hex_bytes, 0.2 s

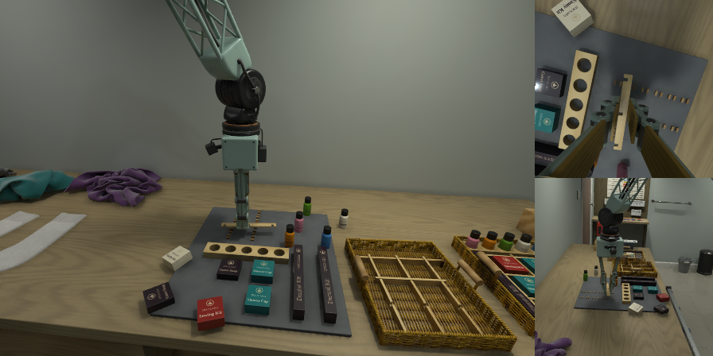R -60 385 626, 0 100 0, -2 0 100, 15. Base. Camera 442, 1 39 92, 100 -2 0

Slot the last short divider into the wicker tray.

73C9FA7F280880686AF2E800800800
